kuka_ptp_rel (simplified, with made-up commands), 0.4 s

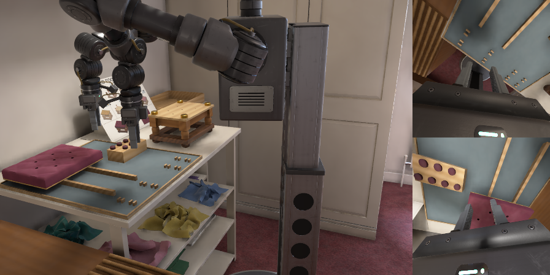R joints 101 2 -115 65 -72 20 143, 614 -84 183, -1 0 -100, -18 98 0, 41. L joints 115 8 -124 123 -52 6 -153, 408 95 184, 0 0 -100, 13 -99 0, 41. Torso joints 776. Base. Camera 36 1151 575, 13 -93 -33, -99 -13 -3

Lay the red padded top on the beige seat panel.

R: PTP_REL {A1 0.03, A2 0.03, A3 0.10, A4 0.21, A5 -0.02, A6 -0.11, A7 0.17}
L: PTP_REL {A1 0.05, A2 0.04, A3 0.04, A4 0.29, A5 -0.02, A6 -0.15, A7 0.20}
SET_base({forward 14.6, left -1.0, turn_left -8.16})
